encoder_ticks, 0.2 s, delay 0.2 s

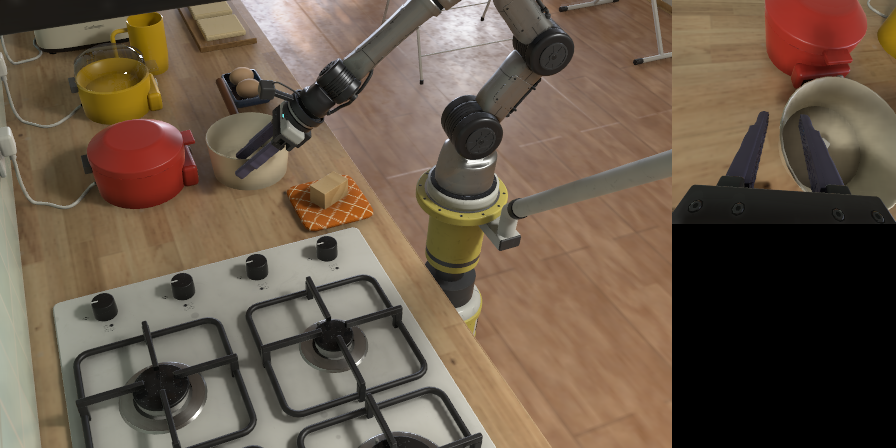R joints 9 -36 66 101 112 -11 70, 399 -103 65, 65 -28 -71, -30 -95 10, 36. Camera 644 949 849, -28 -70 -66, -93 37 1
2145,1642,2799,3201,3327,1920,2842,36

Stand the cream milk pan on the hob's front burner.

2146,1632,2818,3192,3318,1922,2851,0
